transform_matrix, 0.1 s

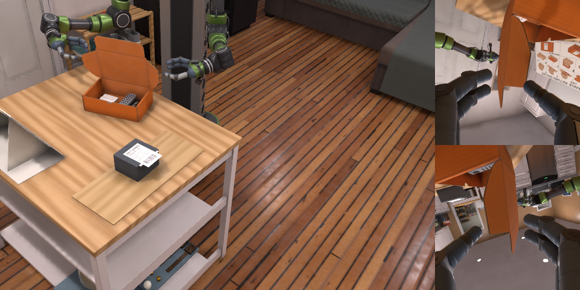R 520 -268 189, 17 97 -16, -97 20 17, 55, tips 0 -43 146, 12 29 147, -12 30 147. L 534 138 188, 10 -98 -16, 98 12 -17, 42, tips 0 30 146, 12 -29 147, -12 -29 147. Base. Camera 1998 661 1051, -76 -15 -63, -24 97 6
right matrix: -0.199 -0.965 0.168 0.520 -0.130 0.196 0.972 -0.268 -0.971 0.172 -0.165 0.189; gripper: 0.055; thumb: 0.000 -0.043 0.146; index: 0.012 0.029 0.147; middle: -0.012 0.030 0.147
left matrix: -0.187 0.978 0.095 0.534 0.143 0.123 -0.982 0.138 -0.972 -0.170 -0.162 0.188; gripper: 0.042; thumb: 0.000 0.030 0.146; index: 0.012 -0.029 0.147; middle: -0.012 -0.029 0.147
base: 0.000 0.000 0.000

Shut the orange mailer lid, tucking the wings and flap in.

right matrix: -0.208 -0.965 0.158 0.529 -0.127 0.187 0.974 -0.266 -0.970 0.183 -0.162 0.185; gripper: 0.051; thumb: 0.000 -0.042 0.145; index: 0.012 0.024 0.147; middle: -0.012 0.025 0.147
left matrix: -0.202 0.974 0.107 0.541 0.143 0.138 -0.980 0.136 -0.969 -0.182 -0.167 0.185; gripper: 0.033; thumb: 0.000 0.025 0.146; index: 0.012 -0.023 0.147; middle: -0.012 -0.024 0.147
